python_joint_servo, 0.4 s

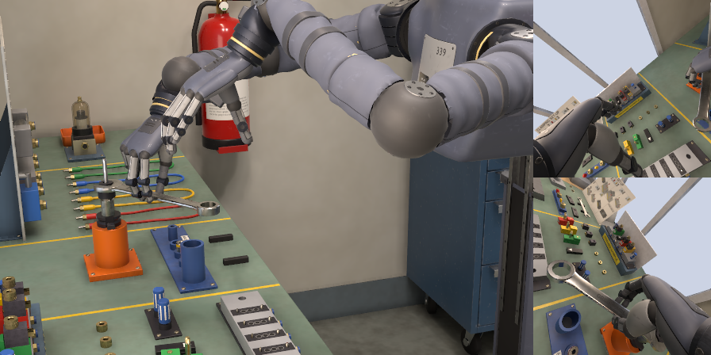R joints 71 43 -74 95 68 -55 12, 604 -128 174, 4 1 -100, 76 65 4, 20, tips 15 29 124, 24 64 125, 6 64 125, -10 43 56, -22 42 51. L joints 86 37 -67 112 59 -98 66, 542 117 333, 0 0 -100, -100 0 0, 96, tips 15 12 123, 21 -106 124, 4 -106 125, -13 -107 122, -28 -104 102. Torso joints 689. Base. Camera 776 1385 697, -23 -92 -31, -97 25 -2
right.servo_j([1.237, 0.746, -1.298, 1.662, 1.189, -0.965, 0.206])
right.gripper.move(0.020)
right.move_thumb(0.015, 0.029, 0.124)
right.move_index(0.024, 0.064, 0.125)
right.move_middle(0.006, 0.064, 0.125)
right.move_ring(-0.010, 0.043, 0.056)
right.move_little(-0.022, 0.042, 0.051)
left.servo_j([1.506, 0.643, -1.171, 1.955, 1.033, -1.706, 1.159])
left.gripper.move(0.096)
left.move_thumb(0.015, 0.012, 0.123)
left.move_index(0.021, -0.106, 0.124)
left.move_middle(0.004, -0.106, 0.125)
left.move_ring(-0.013, -0.107, 0.122)
left.move_little(-0.028, -0.104, 0.102)
torso.move(0.689)
base.move(0.000, 0.000, 0.000)

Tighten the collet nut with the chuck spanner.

right.servo_j([1.245, 0.682, -1.302, 1.640, 1.038, -1.021, 0.442])
right.gripper.move(0.005)
right.move_thumb(0.018, 0.056, 0.114)
right.move_index(0.022, 0.050, 0.121)
right.move_middle(0.005, 0.052, 0.120)
